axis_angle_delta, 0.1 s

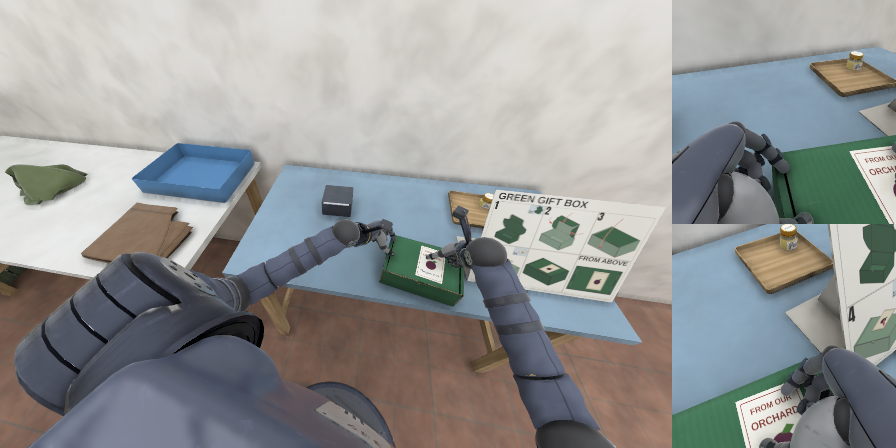R 608 15 103, 2 56 -83, 86 -44 -27, 29, tips 15 17 124, 15 79 125, 7 44 75, -10 41 66, -21 39 60. L 572 146 90, 22 -57 -79, -94 -33 -2, 29, tips 20 -16 124, 17 -76 125, 7 -43 72, -10 -41 64, -22 -39 58. Base. Head 35 48. Camera 112 45 675, 55 38 -74, 57 -82 0

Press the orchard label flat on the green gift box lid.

right position: -0.5 -0.2 -0.5; rotation: -0.28 0.95 -0.16 0.6; gripper: 3.2; thumb: 0.0 0.0 0.0; index: -0.2 0.4 0.1; ring: 0.0 0.0 0.0; little: 0.0 0.0 -0.1
left position: 0.0 0.2 -0.9; rotation: 0.52 0.77 0.37 0.9; gripper: 3.5; thumb: -0.4 0.4 0.0; index: -0.2 -0.6 0.0; middle: 0.0 0.0 0.0; ring: 0.0 0.0 0.0; little: 0.0 0.0 0.0
